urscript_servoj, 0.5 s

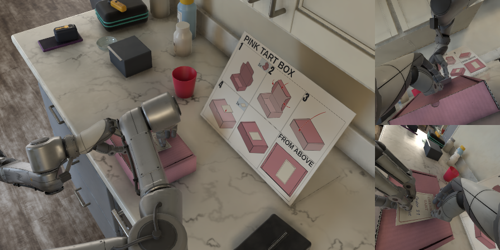R joints 80 49 -71 102 75 -55 26, 703 -50 87, 0 0 -100, 67 74 0, 16, tips 16 35 135, 25 68 136, 7 66 136, -11 65 131. L joints 28 17 -49 119 -35 -58 67, 618 -28 96, 74 -34 -58, -60 5 -80, 3, tips 17 -40 134, 25 -59 136, 6 -58 135, -12 -59 132. Torso joints 681. Base. Camera 237 -742 976, 44 55 -71, 78 -62 0
servoj([1.4024, 0.8513, -1.2471, 1.7771, 1.3094, -0.9534, 0.4537]) # right
rq_move(216) # right
set_thumb([0.016, 0.035, 0.135]) # right
set_index([0.025, 0.068, 0.136]) # right
set_middle([0.007, 0.066, 0.136]) # right
set_ring([-0.011, 0.065, 0.131]) # right
servoj([0.4891, 0.2908, -0.8571, 2.0704, -0.6158, -1.0166, 1.1616]) # left
rq_move(248) # left
set_thumb([0.017, -0.040, 0.134]) # left
set_index([0.025, -0.059, 0.136]) # left
set_middle([0.006, -0.058, 0.135]) # left
set_ring([-0.012, -0.059, 0.132]) # left
set_torso([0.681])
set_base([0.000, 0.000, 0.0000])

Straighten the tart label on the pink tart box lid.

servoj([1.3761, 0.9561, -1.2375, 1.7633, 1.4067, -0.9207, 0.3105]) # right
rq_move(224) # right
set_thumb([0.016, 0.036, 0.134]) # right
set_index([0.025, 0.065, 0.135]) # right
set_middle([0.007, 0.065, 0.135]) # right
servoj([0.4250, 0.2830, -0.8377, 2.0075, -0.8035, -0.8463, 1.2601]) # left
rq_move(255) # left
set_thumb([0.018, -0.045, 0.133]) # left
set_index([0.025, -0.052, 0.135]) # left
set_middle([0.006, -0.054, 0.135]) # left
set_ring([-0.012, -0.052, 0.132]) # left
set_torso([0.680])
